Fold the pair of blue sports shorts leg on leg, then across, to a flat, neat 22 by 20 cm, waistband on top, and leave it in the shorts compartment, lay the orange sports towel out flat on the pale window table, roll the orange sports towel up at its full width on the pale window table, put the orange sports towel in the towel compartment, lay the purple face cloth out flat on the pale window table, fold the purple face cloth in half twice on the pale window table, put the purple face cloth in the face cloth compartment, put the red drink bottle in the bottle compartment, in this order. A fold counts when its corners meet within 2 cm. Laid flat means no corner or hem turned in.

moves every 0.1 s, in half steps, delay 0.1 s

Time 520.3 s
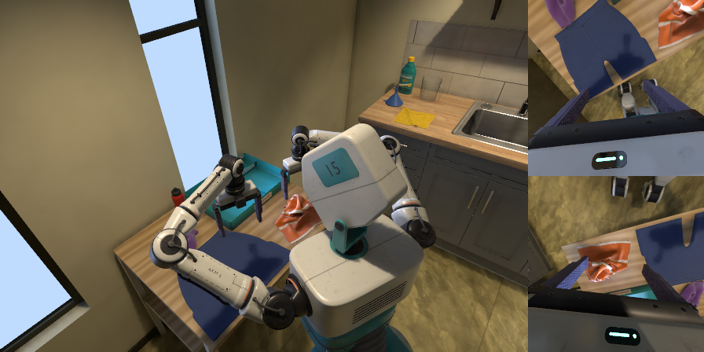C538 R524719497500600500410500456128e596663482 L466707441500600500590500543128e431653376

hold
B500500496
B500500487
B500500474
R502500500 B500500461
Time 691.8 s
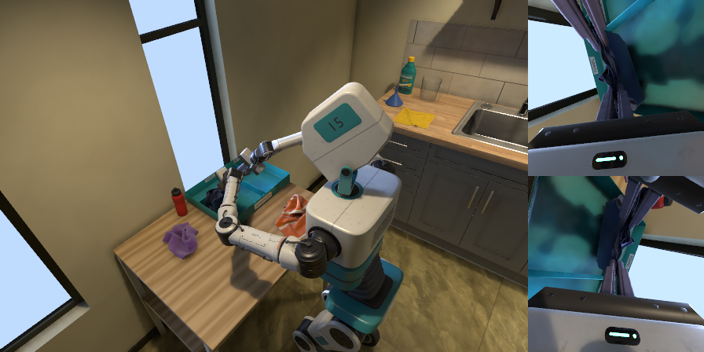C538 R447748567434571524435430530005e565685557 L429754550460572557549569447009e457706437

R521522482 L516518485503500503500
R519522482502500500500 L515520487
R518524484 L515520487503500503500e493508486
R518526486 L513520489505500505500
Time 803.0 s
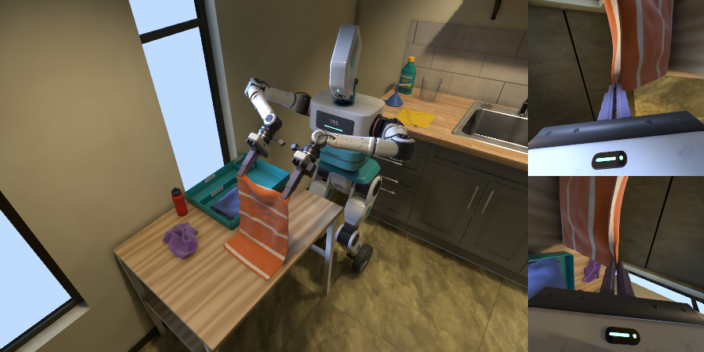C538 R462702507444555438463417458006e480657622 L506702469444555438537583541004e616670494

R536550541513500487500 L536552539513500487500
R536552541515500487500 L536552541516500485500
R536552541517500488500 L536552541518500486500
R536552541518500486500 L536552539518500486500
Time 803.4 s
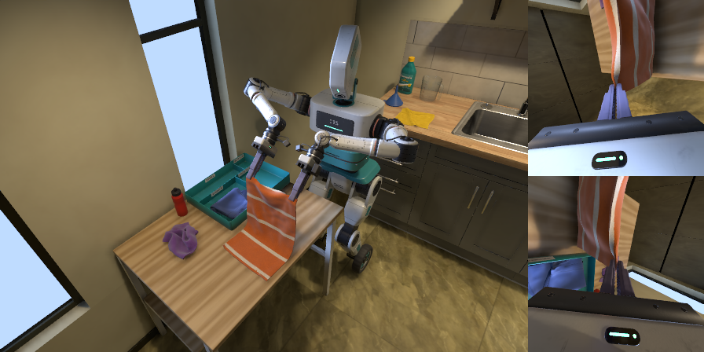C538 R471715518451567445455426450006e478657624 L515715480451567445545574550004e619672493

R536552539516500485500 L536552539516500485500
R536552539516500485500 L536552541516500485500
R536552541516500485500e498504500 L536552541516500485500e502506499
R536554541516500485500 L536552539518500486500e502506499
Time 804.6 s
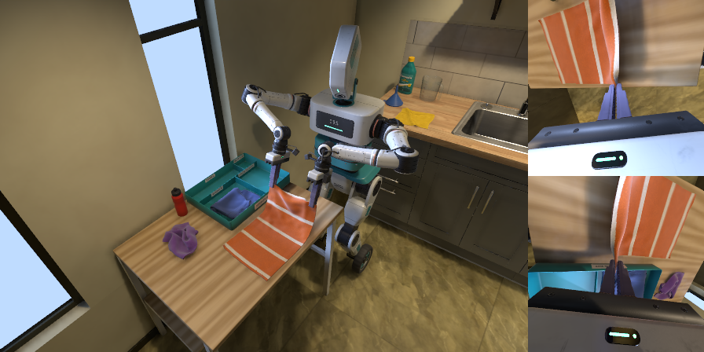C538 R495750545479595477437469429006e474666624 L539750507479595477563531571004e621682490

R538552542521500482500 L536552541521500482500e494520499
R534548541521500480500 L536548539521500480500e494520499
R532544538521500480500 L535544537521500480500
R532540538523500481500e497524487 L533540536523500481500
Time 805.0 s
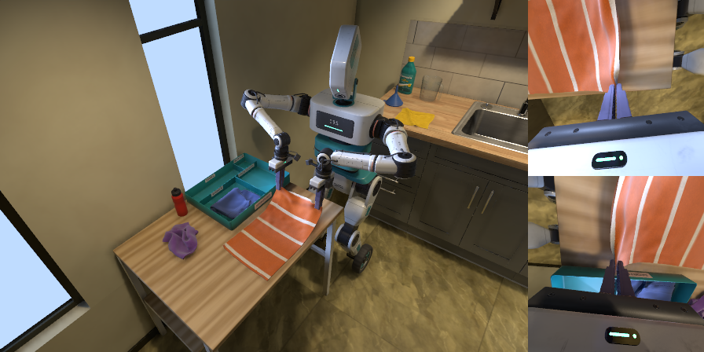C538 R503762554493599492434490425006e473672622 L547762516493599492566511574004e620687490

R533536536523500481500e500522484 L533536536525500479500
R531534534523500479500 L531534536525500479500
R528530531523500481500 L527530533521500480500
R516516518513500489500 L516516518513500487500
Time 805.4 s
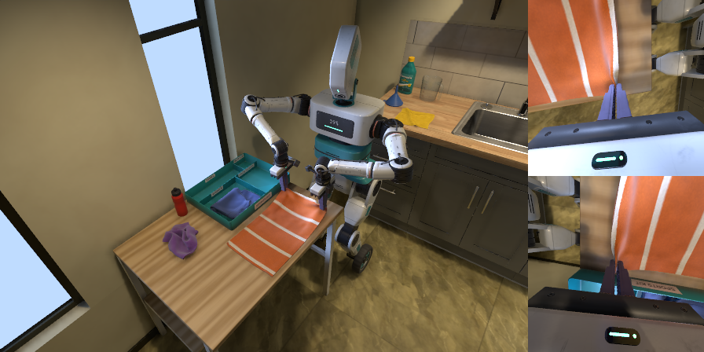C538 R511770562508599510434513426006e472678618 L554770524508599510566487574004e618693490

L505504505
hold
hold
hold
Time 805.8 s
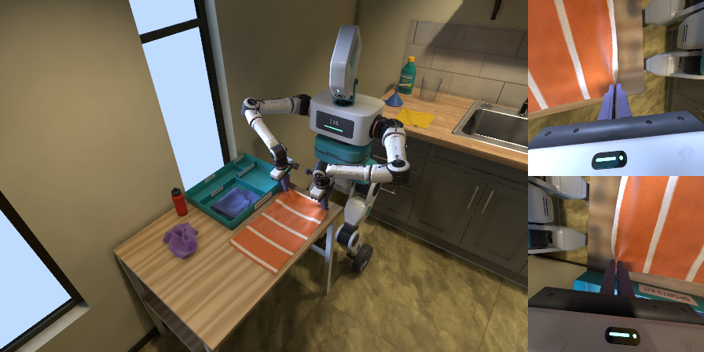C538 R513772565513598516435520427006e472680617 L556772527514598516565479573004e616695490

R500500500
L502500500
hold
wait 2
R501512504508500492500 L501512502508500494500
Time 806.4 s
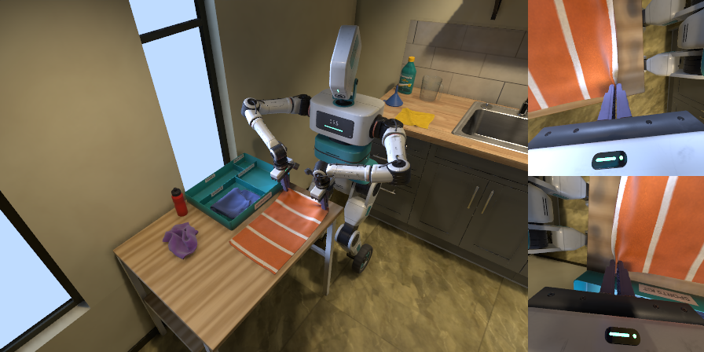C538 R513772565513598515435520427006e472680617 L556772526514598516565479573004e617695490

R503522507516500485500 L503522503515500487500
R503526505518500484500 L503526503518500484500
R504524501518500484500 L502524500518500484500
R502522500518500484500 L500522500518500484500
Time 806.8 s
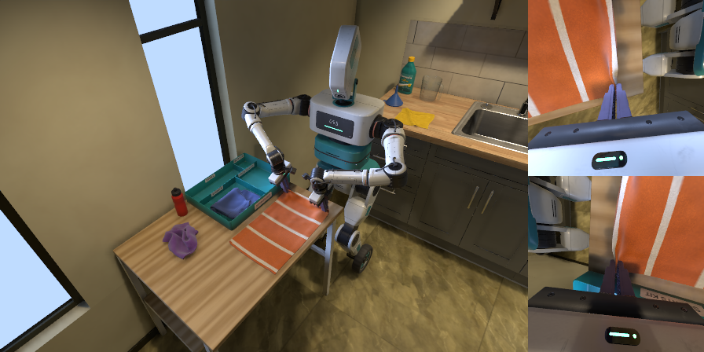C538 R513776566522595524437533429006e473685614 L557776527522594525563467571004e614699491

R499520498518500486500 L499520498516500485500
R499512498510500490500 L499512498508500492500
hold
L500500500500500500500
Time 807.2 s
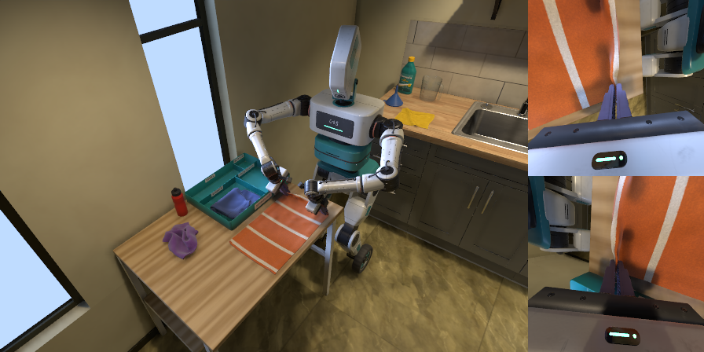C538 R513780565532588536442548434006e475692609 L557780527531588535558453566004e608704493

L500500500
hold
hold
R501498502500500500509 L503498503500500500511
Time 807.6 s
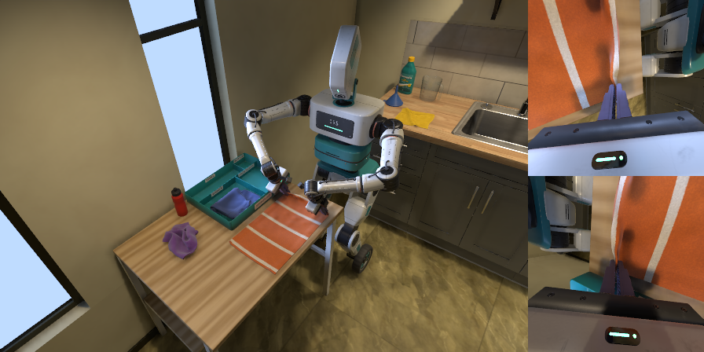C538 R513780565531588535442547434006e475692609 L557780527531588535559453566004e608704493

R505496505500500500524 L505496505500500500526
R508494508 L506494508
R508494510 L508492510
R504498507
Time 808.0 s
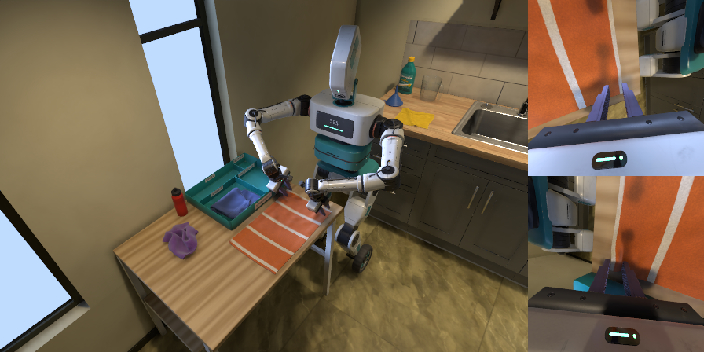C538 R514779567531588535442547434030e474691610 L558779528531589535559454566030e609703493

L502500500
L502500500
hold
hold
R497480495492500508500 L497480497493502504500
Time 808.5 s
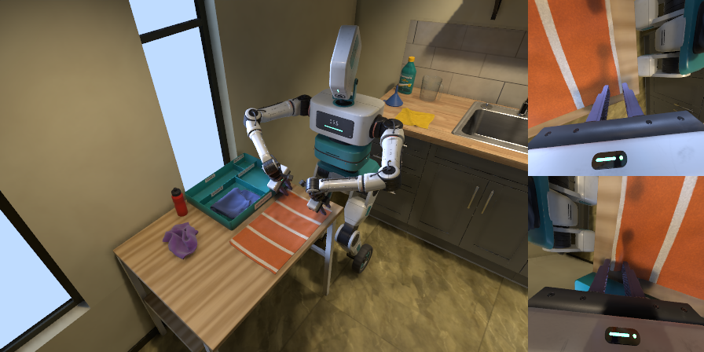C538 R515779567531588535442547434030e474691610 L558779529531589535559453566030e610703492

R494460492484502515500 L493460494485502513500e514464493
R494458490482502516500 L491458494482500516500e518456492
R496470491482500516500 L491468494482500516500
R496476491481500518500 L491476494482500516500
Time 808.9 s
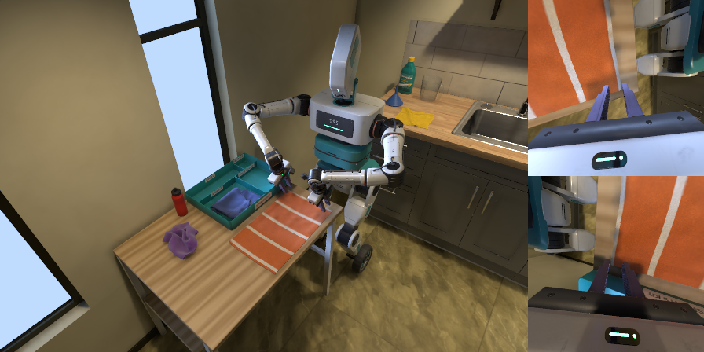C538 R514772566523594526437535430030e473684614 L557772528524594526562465570030e613697491

R496476491479500518500e502460517 L491478494481500518500
R496482491480500516500 L493484496479500518500
R496490493482500514500 L491488496482500516500
R499496496490500510500 L495494497490500510500
